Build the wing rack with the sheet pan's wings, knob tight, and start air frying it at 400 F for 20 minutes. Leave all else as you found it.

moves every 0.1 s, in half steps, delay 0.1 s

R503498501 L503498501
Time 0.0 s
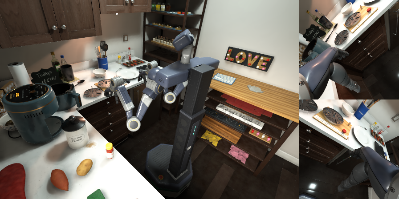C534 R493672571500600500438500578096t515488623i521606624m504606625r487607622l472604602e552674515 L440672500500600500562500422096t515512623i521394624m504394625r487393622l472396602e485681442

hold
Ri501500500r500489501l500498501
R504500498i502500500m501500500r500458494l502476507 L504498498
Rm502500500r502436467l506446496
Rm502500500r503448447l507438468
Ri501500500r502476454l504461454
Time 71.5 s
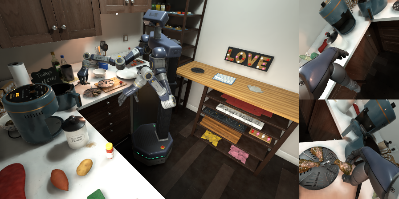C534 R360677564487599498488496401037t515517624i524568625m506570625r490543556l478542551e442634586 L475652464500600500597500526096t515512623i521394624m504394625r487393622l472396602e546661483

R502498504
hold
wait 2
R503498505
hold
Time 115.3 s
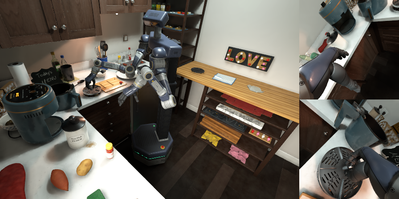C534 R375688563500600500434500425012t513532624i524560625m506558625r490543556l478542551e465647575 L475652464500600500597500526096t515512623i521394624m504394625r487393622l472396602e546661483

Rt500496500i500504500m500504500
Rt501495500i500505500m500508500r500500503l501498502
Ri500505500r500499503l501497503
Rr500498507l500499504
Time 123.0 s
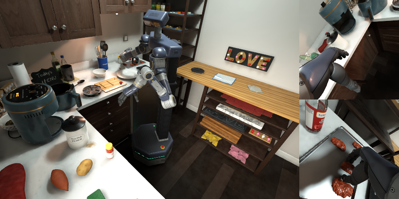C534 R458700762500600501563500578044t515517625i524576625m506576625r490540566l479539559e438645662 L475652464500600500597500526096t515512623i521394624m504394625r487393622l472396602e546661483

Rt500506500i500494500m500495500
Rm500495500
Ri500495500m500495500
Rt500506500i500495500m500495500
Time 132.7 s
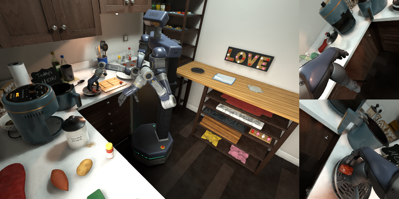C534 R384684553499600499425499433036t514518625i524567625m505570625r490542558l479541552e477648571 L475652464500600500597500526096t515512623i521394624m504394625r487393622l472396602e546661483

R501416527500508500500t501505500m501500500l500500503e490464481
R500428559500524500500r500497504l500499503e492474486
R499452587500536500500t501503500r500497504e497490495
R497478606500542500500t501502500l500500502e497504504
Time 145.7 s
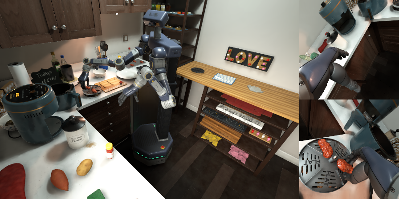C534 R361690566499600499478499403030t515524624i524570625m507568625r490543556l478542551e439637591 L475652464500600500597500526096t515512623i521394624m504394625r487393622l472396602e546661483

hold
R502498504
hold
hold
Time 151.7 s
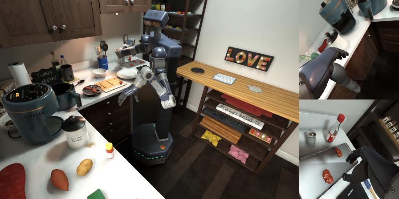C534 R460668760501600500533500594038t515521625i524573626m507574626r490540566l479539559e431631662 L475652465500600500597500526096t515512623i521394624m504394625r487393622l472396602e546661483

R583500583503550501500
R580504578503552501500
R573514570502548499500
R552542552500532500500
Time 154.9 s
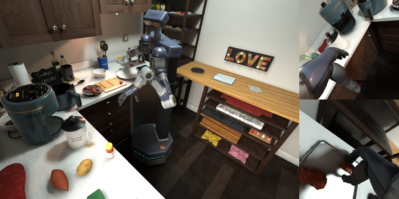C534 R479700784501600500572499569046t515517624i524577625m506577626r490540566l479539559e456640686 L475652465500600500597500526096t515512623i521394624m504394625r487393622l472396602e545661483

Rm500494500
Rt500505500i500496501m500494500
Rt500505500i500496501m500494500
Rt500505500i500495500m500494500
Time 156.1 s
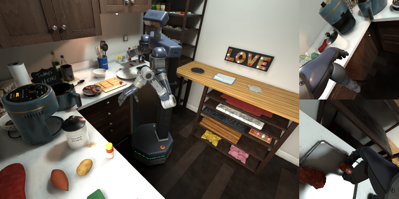C534 R479700783501600500572499569030t515522625i524566626m506567626r491540563l479539557e456640686 L475652465500600500597500526096t515512623i521394624m504394625r487393622l472396602e546661483

hold
Rr500500497l500500498
hold
Rr499500497l500501498
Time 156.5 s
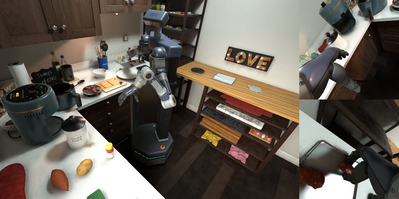C534 R479700784500600500572499569030t515522625i524566626m506567626r491540559l479539554e456640687 L475652465500600500597500526096t515512623i521394624m504394625r487393622l472396602e546661483

R503500501
R503484501
R503462501r500501499l500501499
R502430499502500499500e476472497
R500406496e470460498
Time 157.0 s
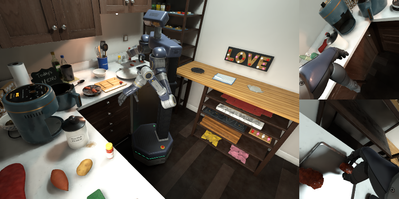C534 R479694784501600500572499569030t515522625i524566626m506567626r490540558l479540552e453637686 L475652465500600500597500526096t515512623i521394624m504394625r487393622l472396602e545661483

R494394489r500501499l500501499e468456495
R485394481500496500500e464460487
R471420466500476500500e452476464
R459454452497456499500r500502499e445492443
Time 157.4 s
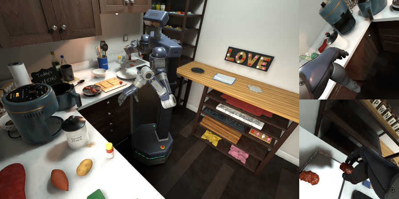C534 R476672781501600501569498572029t515522625i524566626m506567626r490541557l478542551e444629682 L475652465500600500597500526096t515512623i521394624m504394625r487393622l472396602e545661483

R449480439499448498500e444500432
R444494432500448500500
R442500429500448500500
R442500429500448500500
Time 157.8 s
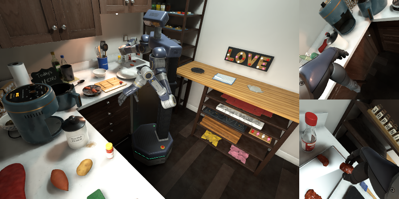C534 R463668767501600501537498593029t515522625i524566626m506567626r490543556l478542551e433630666 L475652465500600500597500526096t515512623i521394624m504394625r487393622l472396602e545661482

R442502429497448499500
R442500429497446499500e477502440
R442500429500446500500e480500441
R444500428500448500500
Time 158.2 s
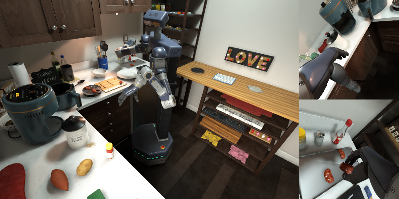C534 R449668751500600502497498600029t515522625i524566626m506567626r490543556l478542551e427631652 L475652465500600500597500526096t515512623i521394624m504394625r487393622l472396602e546661483

R445500425497448499500
R445500425497448499500
R445500425498446501500
R445500423498446501500e496506450
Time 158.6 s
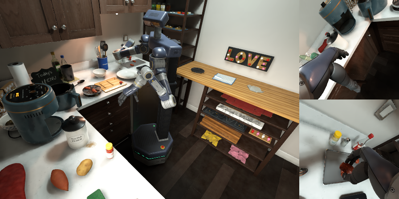C534 R436669735500600501458499591029t515522625i524566626m506567626r490543556l478542551e425634640 L475652465500600500597500526096t515512623i521394624m504394625r487393622l472396602e546661482

R447500422500448500500e498502454
R449500421498448501500e501504459
R450500418497448499500e503506458
R451500417498448501500e504506457
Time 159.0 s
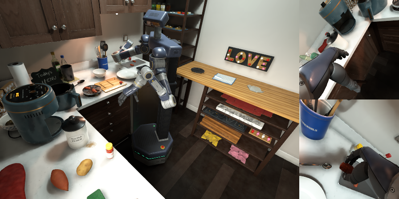C534 R424669717500600501425499566029t515522625i524566626m506567626r490543556l478542551e425635630 L475652465500600500597500526096t515512623i521394624m504394625r487393622l472396602e546661483

R453500416498448501500e507508458
R455500415498448501500e507508458
R456500412498448501500e509506457
R458500409497448499500e511506456
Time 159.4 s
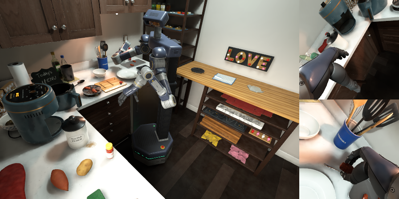C534 R412669698499600501405499531029t515522625i524566626m506567626r490543556l478542551e427637620 L475652465500600500597500526096t515512623i521394624m504394625r487393622l472396602e546661483

R463500409499448498500e513506457
R465500408500448500500e514508458
R466500407498448501500e516506458
R469500403498448501500e518506461
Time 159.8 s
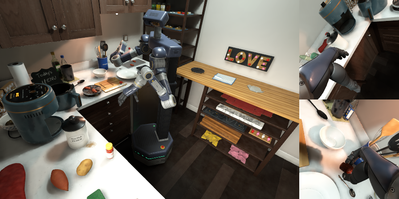C534 R403669677500600501400500491029t515522625i524566626m506567626r490543556l478542551e430639610 L475652465500600500597500526096t515512623i521394624m504394625r487393622l472396602e546661483

R473498401498448501500e520506460
R475500402497448499500e520504460
R477500401498448501500e521502462
R479500400498448501500e522504461
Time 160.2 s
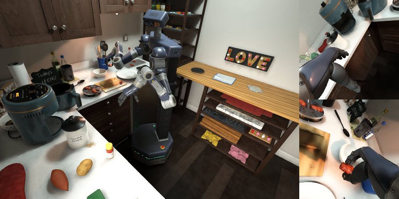C534 R396669655500600500412500452029t515522625i524566626m506567626r490543556l478542551e435640600 L475652464500600500597500526096t515512623i521394624m504394625r487393622l472396602e546661483

R483500400500448500500e523504463
R485498399500448500500e521492462
R487500398497448499500e517474455
R489500399497448499500e516464453
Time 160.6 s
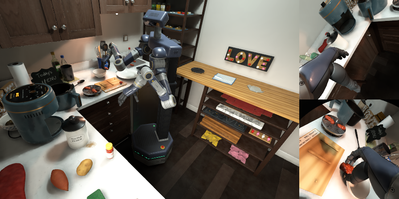C534 R392669632500600500439500421029t515522625i524566626m506567626r490543556l478542551e440638591 L475652464500600500597500526096t515512623i521394624m504394625r487393622l472396602e546661483

R489498399498448501500e517462455
R492498400500448500500e518468461
R494498399500448500500e517476468
R494498399498448501500e515482476
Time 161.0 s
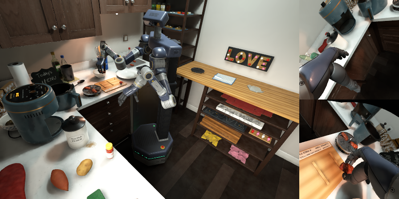C534 R389669608501600500475500403029t515522625i524566626m506567626r490543556l478542551e444631582 L475652464500600500597500526096t515512623i521394624m504394625r487393622l472396602e546661483

R495500401498450501500e512480480
R496500403498450501500e508468480
R496500403498448501500e501466486
R496502407500450500500
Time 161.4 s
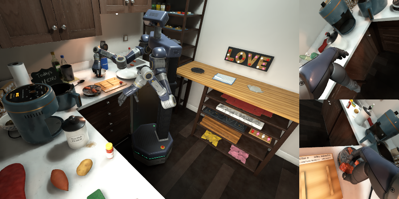C534 R388669585501600499515499401029t515522625i524566626m506567626r490543556l478542551e446625578 L475652464500600500597500526096t515512623i521394624m504394625r487393622l472396602e546661483

R497516427500460500500
R500532448498470501500
R501538472497484499500
R500534491
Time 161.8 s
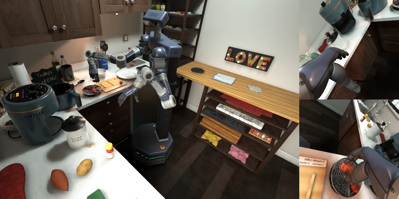C534 R387674570501600500542500409029t515522625i524566626m506567626r490543556l478542551e445626579 L475652464500600500597500526096t515512623i521394624m504394625r487393622l472396602e546661483

R501518502
hold
hold
hold
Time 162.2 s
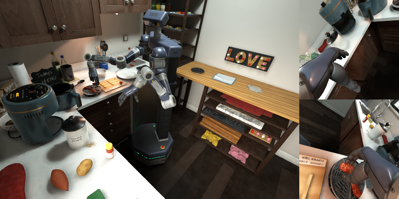C534 R387678569501600499543499410029t515522625i524566626m506567626r490543556l478542551e445627579 L475652464500600500597500526096t515512623i521394624m504394625r487393622l472396602e546661483

R501500502
R501502502
R504514503
R504528503499500503500
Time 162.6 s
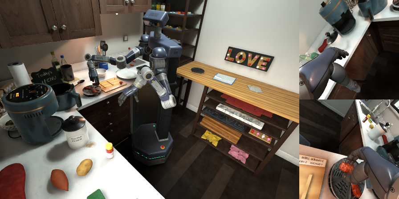C534 R386678569501600499543499409029t515522625i524566626m506567626r490543556l478542551e445628580 L475652464500600500597500526096t515512623i521394624m504394625r487393622l472396602e546661483

R504542503
R502548504e498516508
R501540502
R501526502
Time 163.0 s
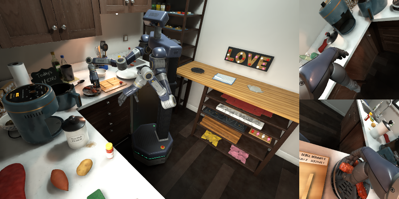C534 R387688569500600499543499410029t515522625i524566626m506567626r490543556l478542551e445632581 L475652464500600500597500526096t515512623i521394624m504394625r487393622l472396602e546661483

R502512504
Rt501510498i499495499m500495498
Rt500507499i499496499
Rt500506499m500496499r499500501l500500501
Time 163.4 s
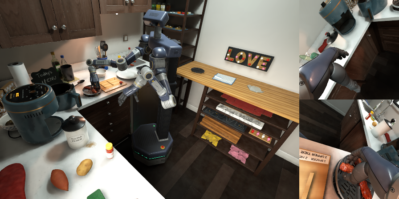C534 R387690569500600499543499410027t515524624i524565625m506567625r490543556l478542551e446633581 L475652464500600500597500526096t515512623i521394624m504394625r487393622l472396602e546661483

Rt500505499i499498499m500497499
Rt500502500i500499500m500499500r500500501l501500500
Rt500499500i500501500m500501500r501500499l500500499
Rt500498500i500502500m500502500
